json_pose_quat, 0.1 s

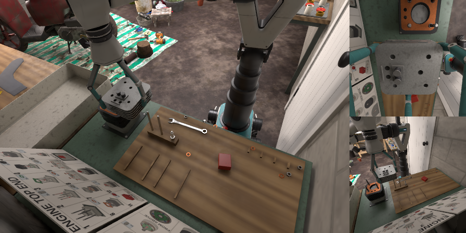R 495 -383 233, 0 1 -100, -76 65 1, 131, tips 0 -70 199, 64 38 200, -61 37 200. Base. Camera 846 -64 662, -57 -25 -78, -32 94 -7
{"arm": {"position": [0.495, -0.383, 0.233], "rotation": [0.004, -0.418, 0.908, 0.006], "gripper": 0.131, "thumb": [0.000, -0.070, 0.199], "index": [0.064, 0.038, 0.200], "middle": [-0.061, 0.037, 0.200]}, "base": [0.000, 0.000, 0.000]}

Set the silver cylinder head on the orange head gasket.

{"arm": {"position": [0.462, -0.451, 0.241], "rotation": [0.002, -0.418, 0.909, 0.007], "gripper": 0.116, "thumb": [0.001, -0.032, 0.198], "index": [0.012, 0.005, 0.195], "middle": [-0.012, 0.009, 0.195]}}
